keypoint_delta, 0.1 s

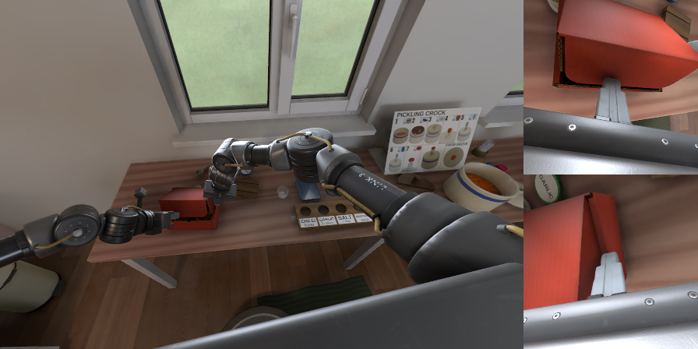R -176 671 422, -28 95 10, 96 28 3, 0. L -310 635 343, 26 79 56, 97 -22 -15, 0. Base. Camera 762, 0 76 64, 100 0 0

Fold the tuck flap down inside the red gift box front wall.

R508481517492496504492497504 L500498495504499500495501501 B500500500
